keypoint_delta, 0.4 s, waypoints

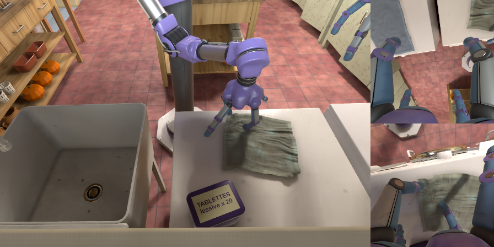R 172 606 518, 0 100 0, 57 0 -82, 64, tips 0 -42 179, 146 0 158, 0 42 179, -146 0 157. L 556 355 604, 14 99 -3, -82 10 -56, 195, tips 0 110 179, 110 0 179, 0 -110 179, -110 0 179. Camera 643, -3 77 64, 100 4 0

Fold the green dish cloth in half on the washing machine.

R500516500497500503502500496t500500500i500500500m500500500r500500500
